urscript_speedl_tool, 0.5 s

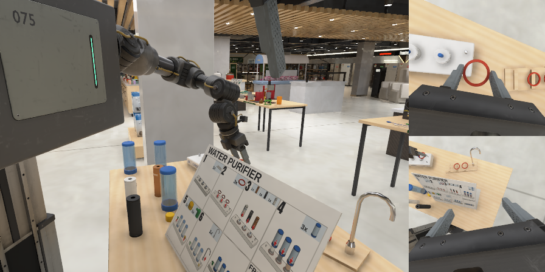R 123 -5 235, 32 86 39, 78 0 -63, 110. L 142 338 912, 38 90 19, 46 -1 -89, 58. Base. Camera 480, 0 26 97, 100 0 0

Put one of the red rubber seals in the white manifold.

speedl(in_tool([0.000, 0.000, 0.000, 0.00, 0.00, 0.00]), a=5) # right
rq_move(0) # right
speedl(in_tool([0.007, -0.267, 0.014, 0.25, 0.02, -0.50]), a=5) # left
rq_move(155) # left
set_base([0.000, 0.000, 0.000])
